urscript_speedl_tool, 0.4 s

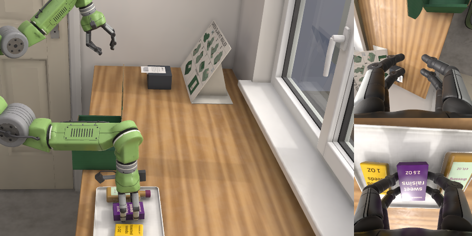R -81 927 1157, 5 100 0, -17 1 99, 50, tips 18 -33 147, 18 34 146, -18 33 146, -18 -33 147. L -233 661 1804, 40 92 7, -90 40 -17, 35, tips 18 25 146, 18 -25 147, -18 -26 146, -18 26 147. Base. Camera 954, 3 47 88, 100 -7 0

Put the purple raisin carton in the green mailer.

speedl(in_tool([0.048, 0.082, -0.148, 0.02, -0.04, 0.04]), a=5) # right
rq_move(183) # right
set_thumb([0.000, 0.000, 0.000]) # right
set_index([0.000, 0.000, 0.000]) # right
set_middle([0.000, 0.000, 0.000]) # right
set_ring([0.000, 0.000, 0.000]) # right
speedl(in_tool([0.000, 0.000, 0.000, 0.00, 0.00, 0.00]), a=5) # left
rq_move(185) # left
set_thumb([0.000, 0.000, 0.000]) # left
set_index([0.000, 0.000, 0.000]) # left
set_middle([0.000, 0.000, 0.000]) # left
set_ring([0.000, 0.000, 0.000]) # left
set_base([0.000, 0.000, 0.000])
